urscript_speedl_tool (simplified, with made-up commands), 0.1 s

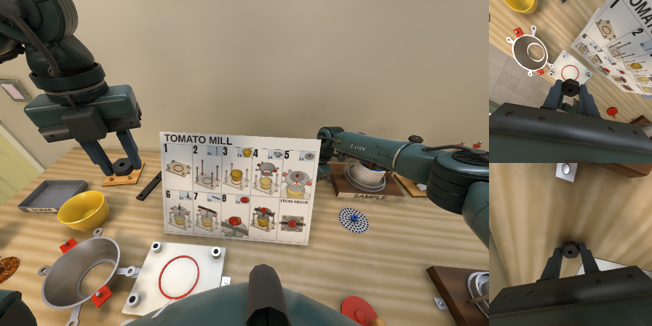R 215 525 475, -19 98 3, 39 11 -92, 34. L -208 219 240, 0 100 -1, 94 0 34, 33. Base. Head 5 42. Camera 546, 0 67 74, 100 0 0

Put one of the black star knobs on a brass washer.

right: speedl(in_tool([0.000, 0.007, -0.092, 0.00, 0.00, 0.00]), a=5)
right: rq_move(186)
left: speedl(in_tool([0.000, 0.000, 0.000, 0.00, 0.00, 0.00]), a=5)
left: rq_move(185)
set_base([0.000, 0.000, 0.00])
set_head([0.00, 0.00])
